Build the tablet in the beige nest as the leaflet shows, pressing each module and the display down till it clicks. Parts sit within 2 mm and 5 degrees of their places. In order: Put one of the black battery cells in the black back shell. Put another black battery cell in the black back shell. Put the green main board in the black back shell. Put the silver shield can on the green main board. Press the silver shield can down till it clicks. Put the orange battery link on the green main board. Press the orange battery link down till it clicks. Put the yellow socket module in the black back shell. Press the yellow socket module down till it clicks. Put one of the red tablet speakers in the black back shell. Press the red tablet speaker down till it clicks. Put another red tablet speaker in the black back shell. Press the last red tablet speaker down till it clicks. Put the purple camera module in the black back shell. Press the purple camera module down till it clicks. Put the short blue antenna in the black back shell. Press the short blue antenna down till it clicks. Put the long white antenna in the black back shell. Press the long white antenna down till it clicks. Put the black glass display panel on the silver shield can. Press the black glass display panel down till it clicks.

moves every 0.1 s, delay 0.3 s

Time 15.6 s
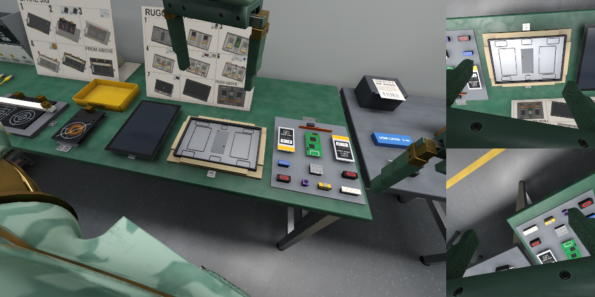C553 R570559266500600499412500548110e625513220 L499538313501600501412500548110e426487311

hold
B502503504
B506510514
L499500501 B510519527
L497501503 B514526539
R497499501 B517533548
B519536551
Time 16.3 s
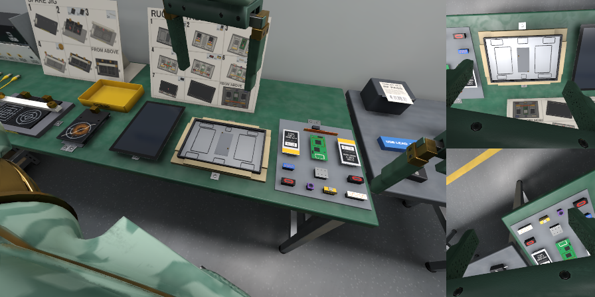C553 R570559266500600499412500548110e624513220 L499538313500600501412500548110e426487312

B519535551
B517532548
B515527540
B511520529
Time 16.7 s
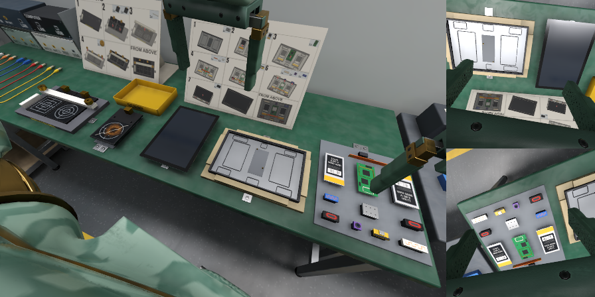C553 R570559266500600499412501548110e625513219 L499538313501600501412500548110e427487311

B506511515
hold
hold
hold
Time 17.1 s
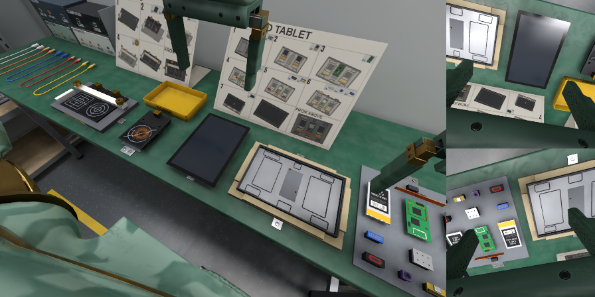C553 R570559266500600499412501548110e625513219 L499538313501600500412501548110e427487310

hold
hold
hold
R500500499500501500460 L500499499500500500460
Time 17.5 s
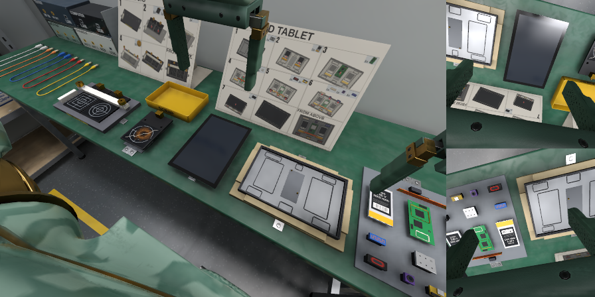C553 R570559266500600499412500548110e625513220 L499538313501600501412500548110e426487311

R501500501500505500460 L498500501500502500460
R503500502500510500463 L496500503500506500461
R507500504500520500500 L494502506500511500500
R511502506500530500500 L492506509500515500500
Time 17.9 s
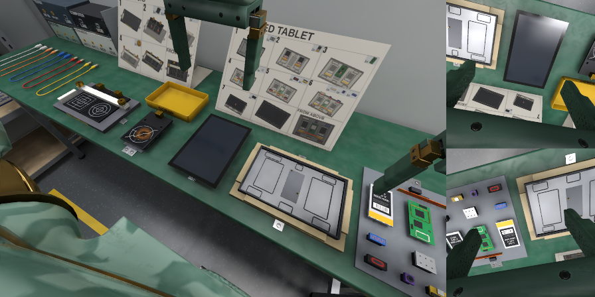C553 R570559266500600499414500551071e625513220 L499538313500600501413500549074e426487311

R512508508500536500500 L490512511500517500500
R513513508501538500500 L489516512500519500500
R514517508501540500500 L489519512500520500500
R514519508500540500500 L489520511500520500500
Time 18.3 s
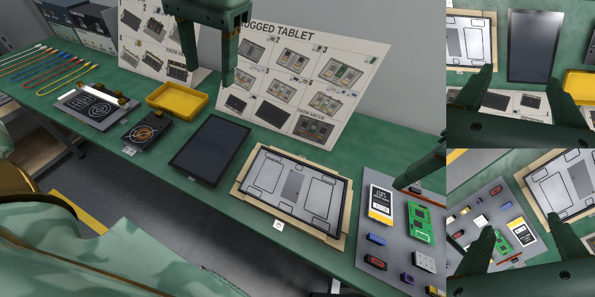C553 R574561269500600499442501581064e626515219 L496541317501600500425500566066e423493314

R514520509500540500500 L489521512500520500500
R513521509501540500500 L489521512500519500500
R513521509501539500500 L488521512500519500500
R514520508501539500500 L489520512501520500500
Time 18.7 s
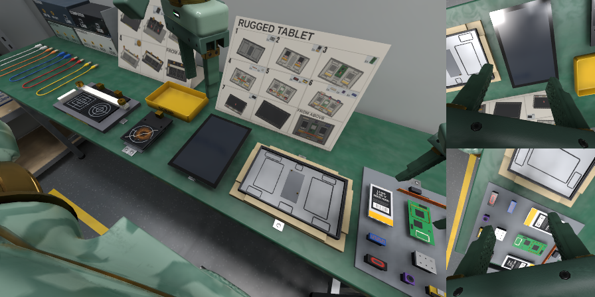C553 R581569272499600499499501600064e627522218 L491550322501600500449500586066e418503318

R514520508500540500500 L489520512501520500500
R514520508500540500500 L489520512500519500500
R513520509501540500500 L488521512500520500500
R513520509501539500500 L489521512501520500500
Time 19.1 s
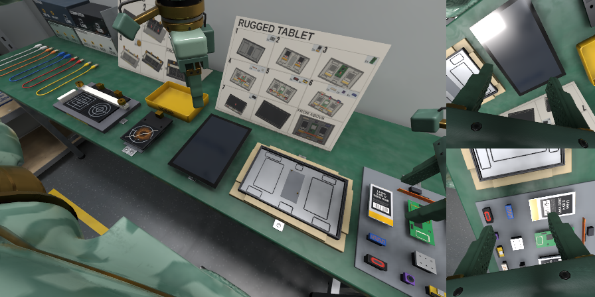C553 R586577276499600500550500587064e628528217 L487558327501600500474500596066e415510319

R514521508500540500500 L489521512501520500500
R514520508500540500500 L489521512500519500500
R514520508500540500500 L488521512500520500500
R513521508500539500500 L489520512501520500500
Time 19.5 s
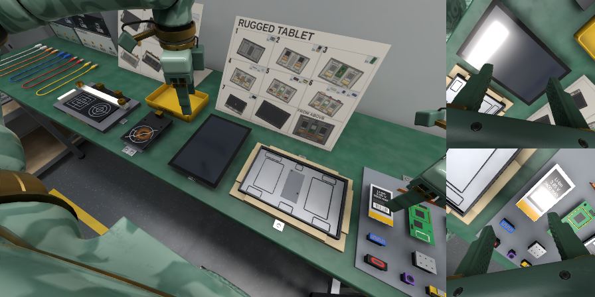C553 R592587280499600500591500542064e629535217 L482568333501600500504500600066e411518320

R512520508500537500500 L490519511501518500500
R511518507500533500500 L491518509500516500500
R508513505501524499500 L493514507500512500500
R505508502501515499500 L495508505501507500500
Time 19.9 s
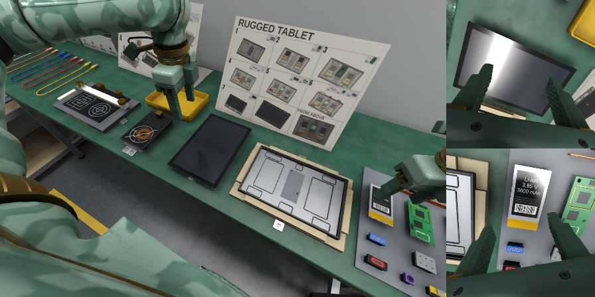C553 R599597284499600500597501476064e628544218 L476578339500600500536500593066e407527319

R503504501500507500500 L498503502501503500500
hold
L500500499
hold
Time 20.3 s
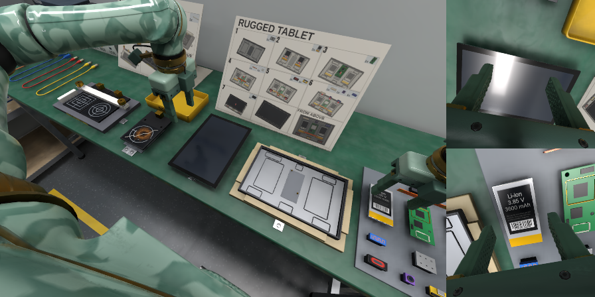C553 R601602286500600500588500452064e627548218 L474582341500600500548500588066e405530318

hold
hold
hold
hold
R499499499
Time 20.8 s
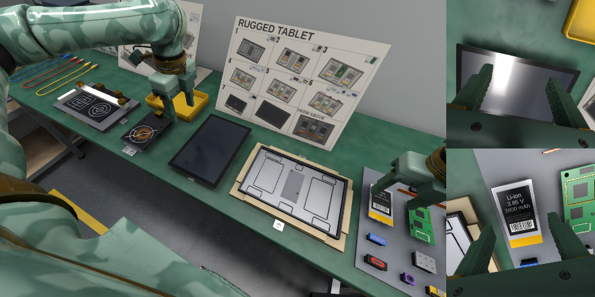C553 R601602286500600500588500452064e627548218 L474583341500600500548500588066e405530318

L499499500
hold
R500499500
L500499499
hold
R499502499
R499506499
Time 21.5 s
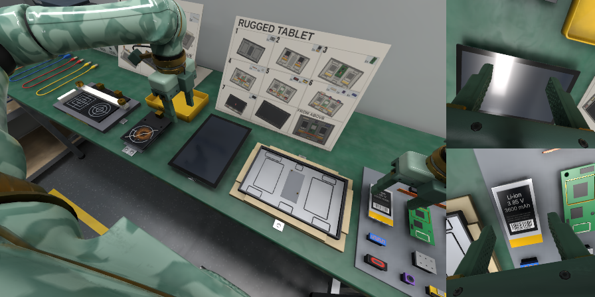C553 R601601286500600500588500452064e627548218 L474582341500600500548500588066e405530318

R499510499
R499512499
R499512498
R499511499
R499508500
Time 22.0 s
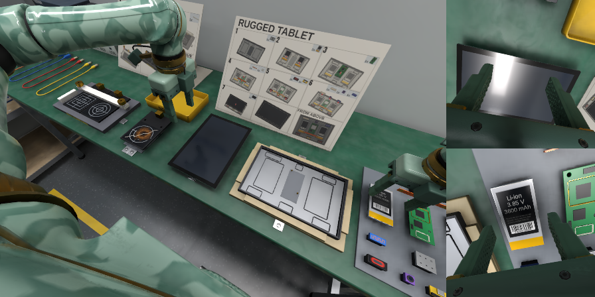C553 R601605286500600500588500452064e627550218 L474582341500600500548500588066e405530318

R500504500
hold
R500500499
hold
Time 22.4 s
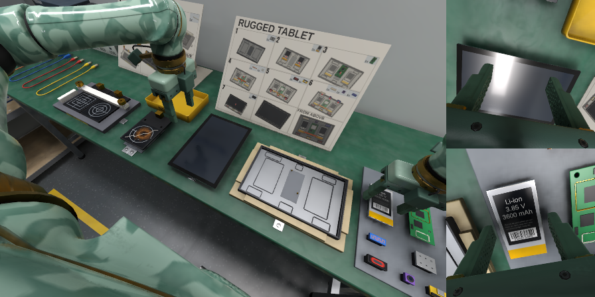C553 R601609285500600500588500452064e627552218 L474582341500600500548500588066e405530318

hold
R500500500500500500460
R500500500500500500460
R500500499500500500460
R500499499500500500490
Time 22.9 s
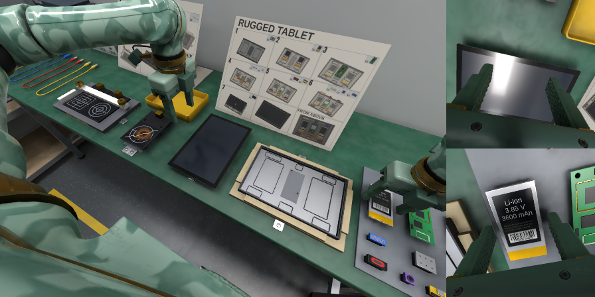C553 R601609285500600500588500452062e627552218 L474582341500600500548500588066e405530318

R500499500500500500490
R500495500500500500490
R499491500
R497487499
R494486500
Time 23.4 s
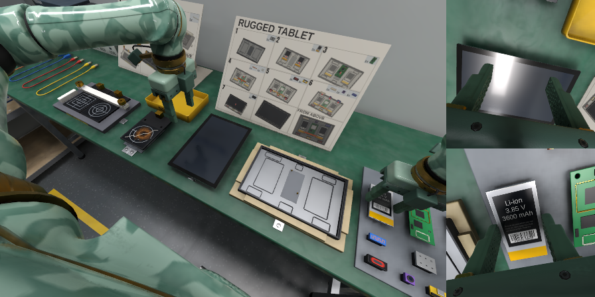C553 R601609285500600500588500452051e627552218 L474582341500600500548500588066e405530318

R483488502e497500509
R469491503
R455496505
R446500506
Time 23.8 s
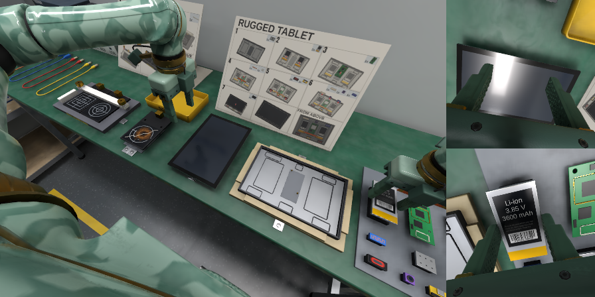C553 R599604286500600500588500452051e627550218 L474582341500600500548500588066e405530318

R444502506
R450501505
R463501503
R478501502
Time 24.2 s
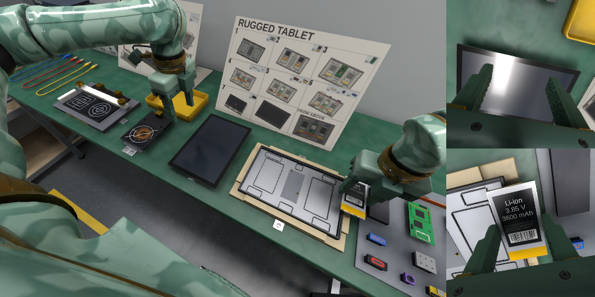C553 R575603288500600500588500452051e620553232 L474582341500600500548500588066e405530318

R490500501
hold
hold
R500499499501500500500
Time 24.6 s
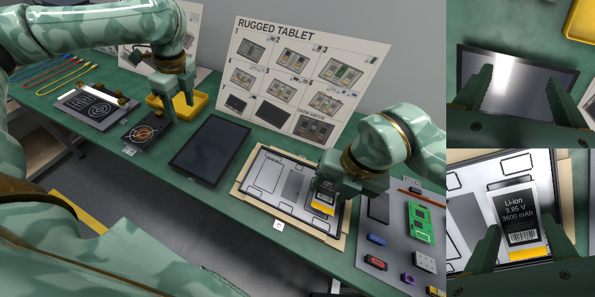C553 R564603289500600500588500452051e615554239 L474582341500600500548500588066e405530318

hold
hold
R500505500
R500509501
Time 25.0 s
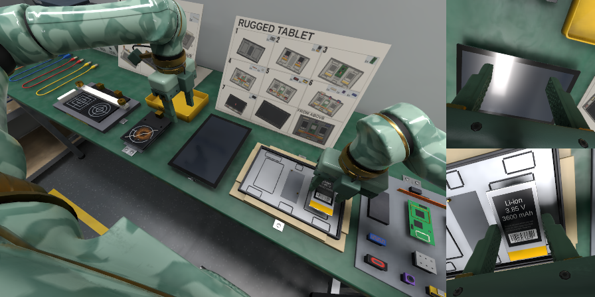C553 R564603289500600501588500452051e615554238 L474582341500600500548500588066e405530318

R500510501
R500509501
R500507500
R500505499
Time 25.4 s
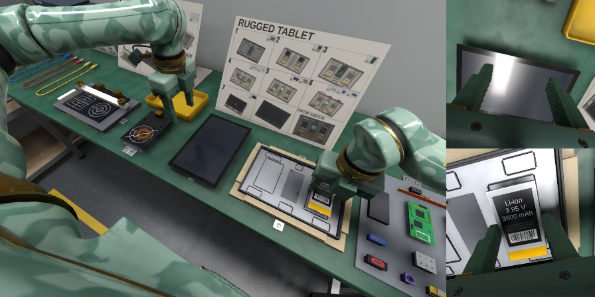C553 R564607290500600500588500452051e615556238 L474582341500600500548500588066e405530318

hold
R500501500
hold
hold
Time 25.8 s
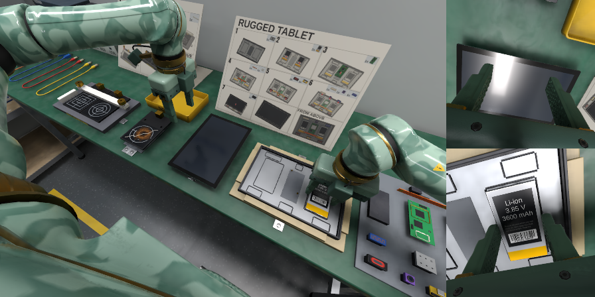C553 R564609290500600501588500452051e615558238 L474582341500600500548500588066e405530318

hold
R500499499500500500510
R500499499500500500508
hold
hold
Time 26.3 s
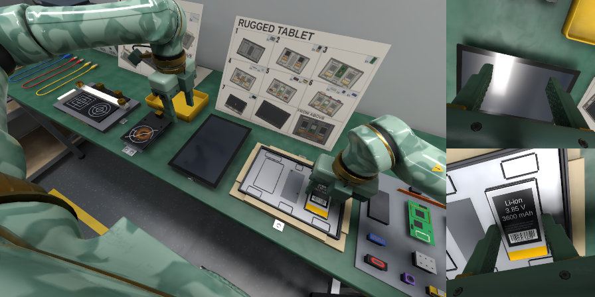C553 R564609290500600501588500452061e615558238 L474582341500600500548500588066e405530318

R500497500
R500493500
R500488499
R502485498
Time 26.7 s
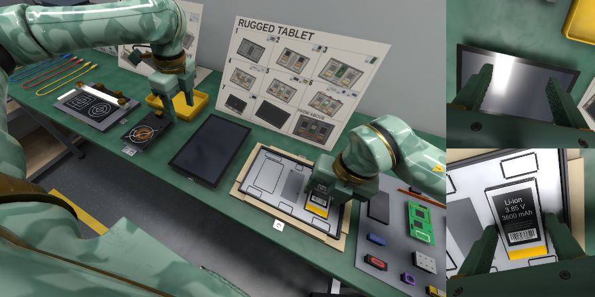C553 R564609290500600501588500452059e615557238 L474582341500600500548500588066e405530318

R511485496
R523487492
R536492487
R549496484
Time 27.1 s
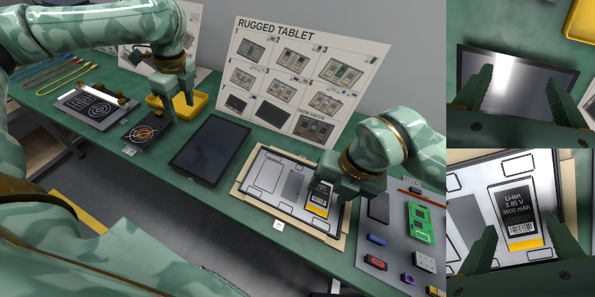C553 R566603289500600501588500452059e617554237 L474582341500600500548500588066e405530318

R556499482e520495457
R558499480
R558500480
R559500480
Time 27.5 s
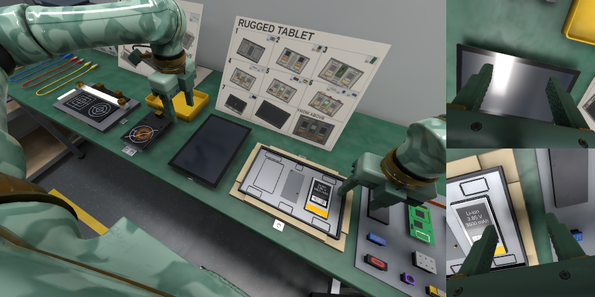C553 R586601283499600501588501452059e625551222 L474582341500600500548500588066e405530318

R559500480
R558499480
R555499481499500499500
R552499482
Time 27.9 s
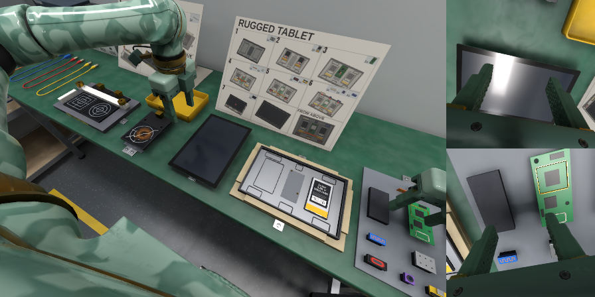C553 R612601274499600501588501452059e631547204 L474583341500600500548500588066e405530318

R542500486
R528500491
R514499495
R506499498
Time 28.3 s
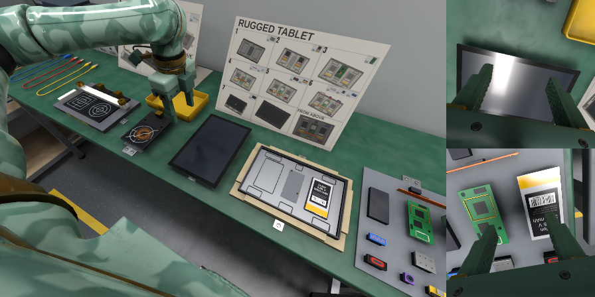C553 R633601268499600500588501452059e632544196 L474583341500600500548500588066e405530318

hold
hold
hold
hold
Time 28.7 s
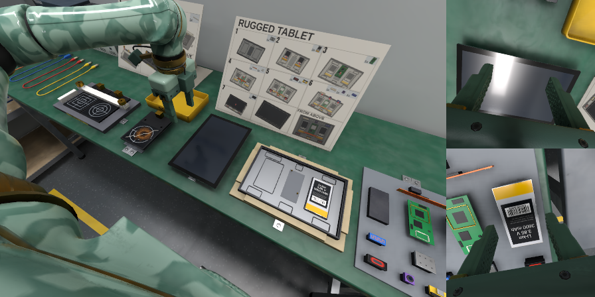C553 R639601266500600500588500452059e632544194 L474583341500600500548500588066e405530318

R498504499500500500505
R498509498
R498512498
R499513498
R499512499
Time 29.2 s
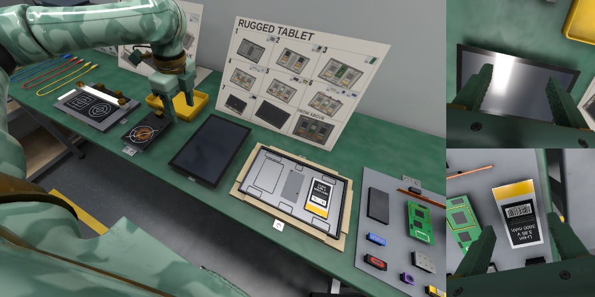C553 R638603266500600500588500452064e632544194 L474583341500600500548500588066e405530318

R499510499
R499506499
R500503500
hold
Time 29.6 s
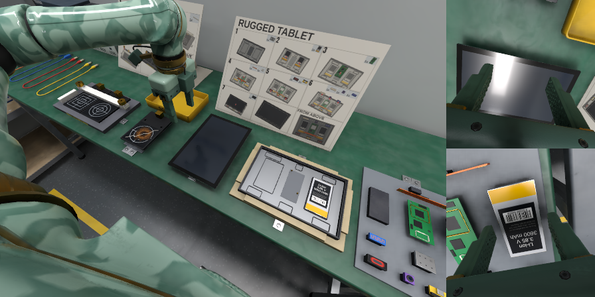C553 R638608265500600500588500452064e631546193 L474583341500600500548500588066e405530318

hold
hold
R500499499500500500460
R500499499500500500460
R500499499500500500460
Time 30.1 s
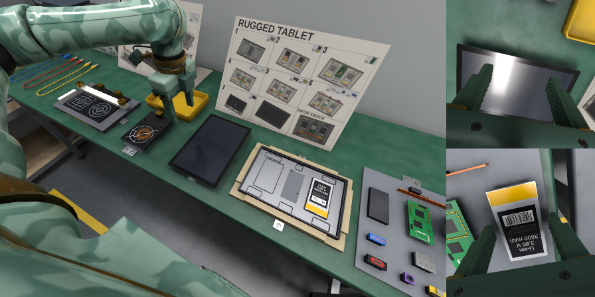C553 R638610265500600500588500452064e631547194 L474583341500600500548500588066e405530318

R499499500500500500490
R499497500500500500490
R500493500500500500490
R499489500
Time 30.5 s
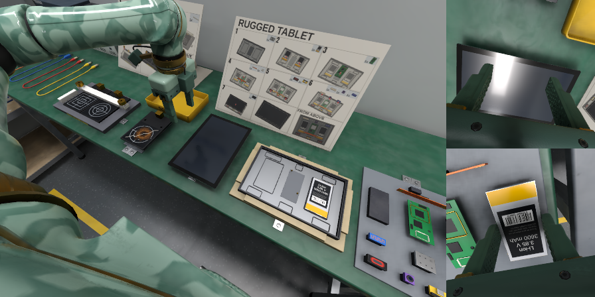C553 R638610265500600500588500452051e631547193 L474583341500600500548500588066e405530318

R498486500500498500500
R491486503500492500500
R481490507500484500500
R469494512500474500500
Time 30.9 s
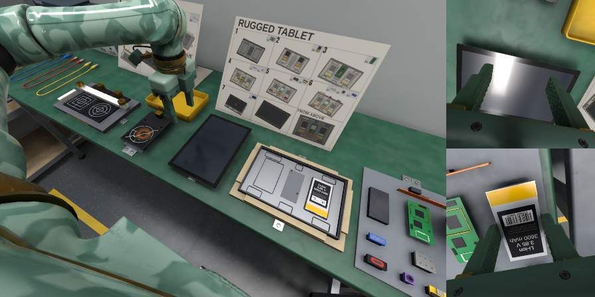C553 R637606265500600500589500453051e631545193 L474583341500600500548500588066e405530318

R460497516500465500500
R453498519500460500500
R452499519500459500500
R452500519500458500500
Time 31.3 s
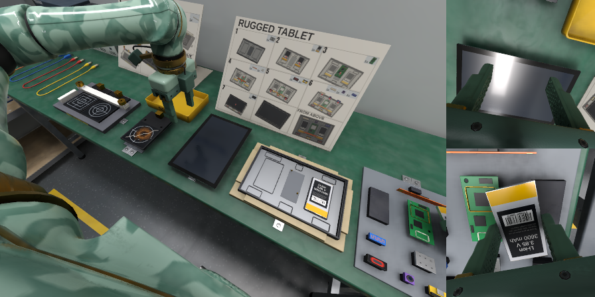C553 R627603269500600500598500482051e631544196 L474583341500600500548500588066e405530318

R452499519500458500500
R452499519500459500500
R451499519500459500500
R451499519500458501500
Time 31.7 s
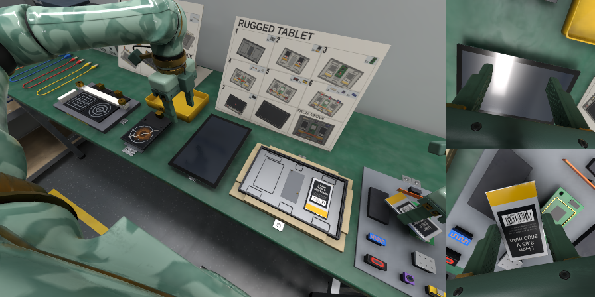C553 R604603279501600500586500552051e630544211 L474583341500600500548500588066e405530318

R451499519500458501500
R452499519501459500500
R451499519501458500500
R451500519500458500500
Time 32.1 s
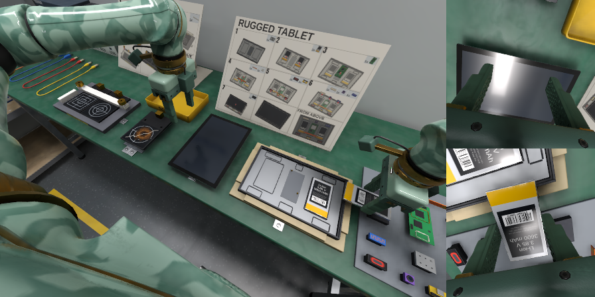C553 R583603287500600499538500592051e624543228 L474583341500600500548500588066e405530318

R452500518500459500500
R453500518500459501500
R452500519500458501500
R454500518500460500500
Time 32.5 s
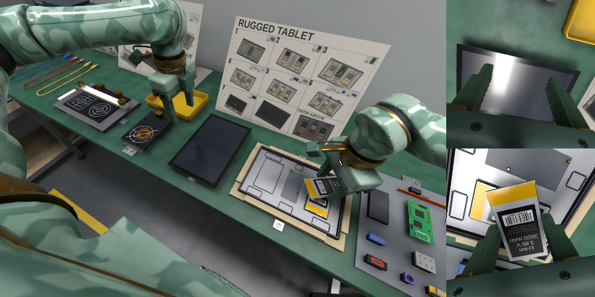C553 R564603295501600500483501598051e616541242 L474583341500600500548500588066e405530318

R457501517501463500500e465498527
R466501513501470501500e472501519
R477500508500480501500
R488499504500489500500
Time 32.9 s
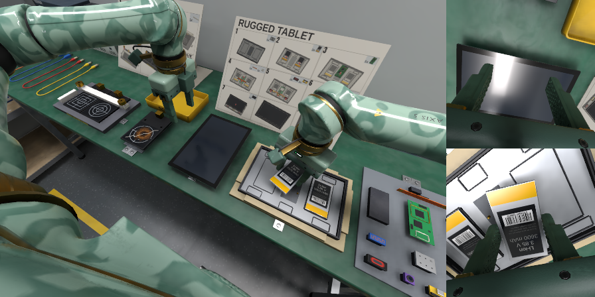C553 R541603304501600499424501565051e597537260 L474583341500600500548500588066e405530318

R495500502
hold
hold
hold
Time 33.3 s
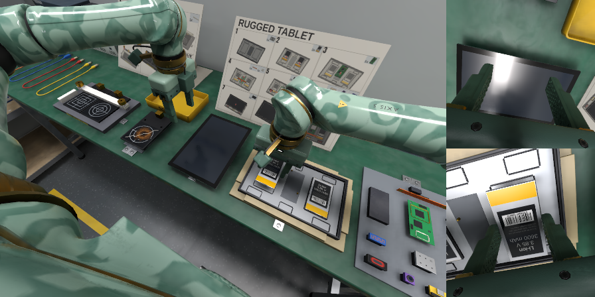C553 R534604306500600499412501548051e591537263 L474583341500600500548500588066e405530318

R501504499
R501509499
R501511500
R501510500
R501507499
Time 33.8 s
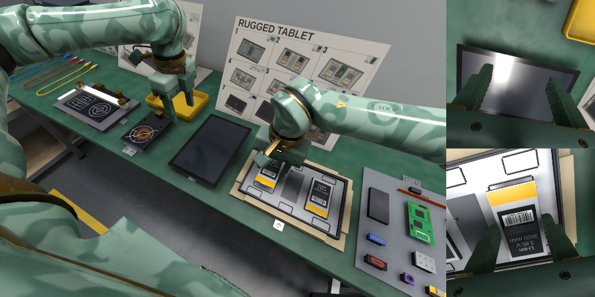C553 R534605306500600499412501548051e591538263 L474583341500600500548500588066e405530318

R500504499
R500502500
R500502500
hold
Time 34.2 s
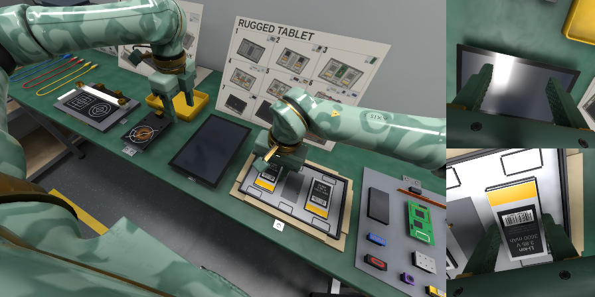C553 R535609306500600499412501548051e591540263 L474583341500600500548500588066e405530318

hold
R500500499500500500510
R500500499500500500508
hold
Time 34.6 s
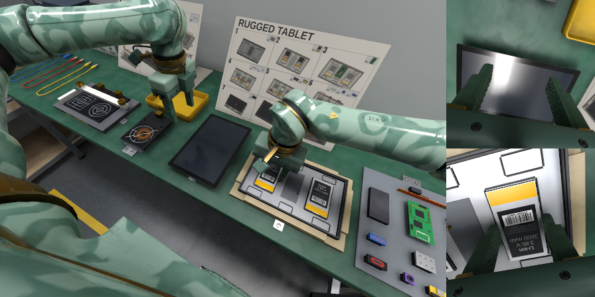C553 R535610306500600499412501548051e591541263 L474583341500600500548500588066e405530318

hold
R499498500
R499494500
R500490499
R502487499500501500500
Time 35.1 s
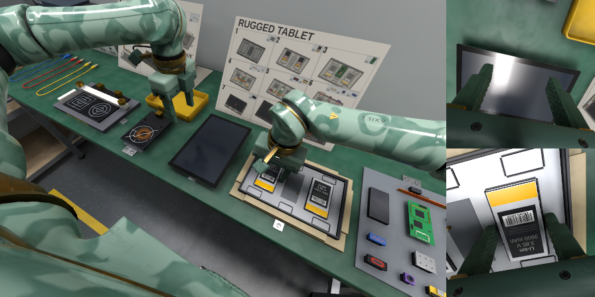C553 R535610306500600499412501548059e591541263 L474583341500600500548500588066e405530318

R504485498500504500500
R511486496500512500500
R520490492500521500500
R529495489500531500500
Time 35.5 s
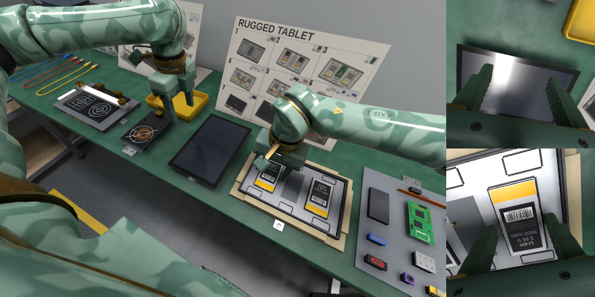C553 R535606306500600499413501549059e592537263 L474583341500600500548500588066e405530318

R536498487500538500500e530509478
R539500486500541501500
R539500486500541501500
R539500486499542500500
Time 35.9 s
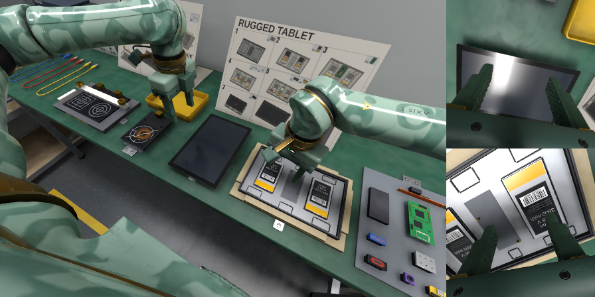C553 R545602303500600499438500578059e603538256 L474583341500600500548500588066e405530318

R540500485499542500500
R540499486500541500500
R540500485500542500500
R539500486500542500500
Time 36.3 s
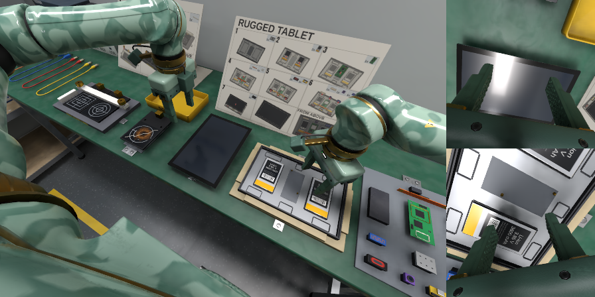C553 R561602297499600500489500599059e612541246 L474582341500600500548500588066e405530318

R539500486499542500500e516509470
R540499486499542500500
R540500485500542500500
R540500485500542499500
